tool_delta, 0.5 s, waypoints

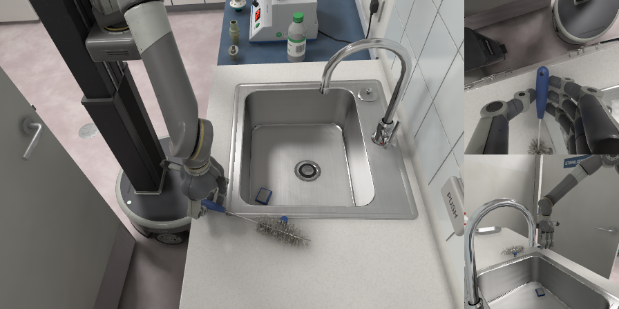R -148 819 462, -4 100 2, 40 0 92, 19, tips 0 -21 175, 30 20 177, 0 21 177, -30 18 178. Camera 864, -8 80 60, 100 10 0

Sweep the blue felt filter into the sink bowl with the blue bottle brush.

R502543500501500500485t500521491i500487495m500493498r500487495
